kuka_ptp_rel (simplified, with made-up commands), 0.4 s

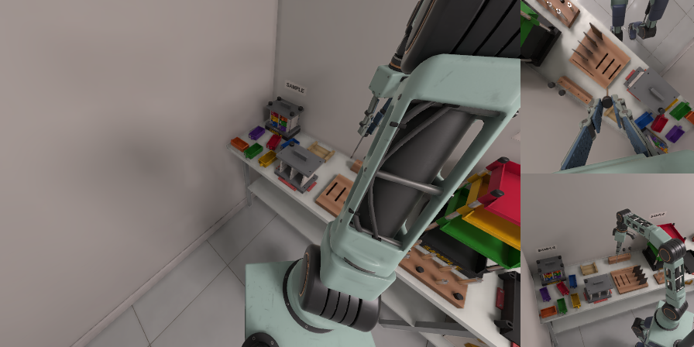R joints 20 18 -14 86 4 76 -41, 454 -254 293, 0 -1 -100, -12 99 -1, 23. Torso joints 339. Base. Camera -4 131 647, 63 -3 -78, -6 -100 0

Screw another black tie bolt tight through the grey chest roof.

PTP_REL {A1 0.48, A2 -5.98, A3 7.62, A4 6.75, A5 -2.82, A6 -1.33, A7 -37.63}
GRIP(0.4)
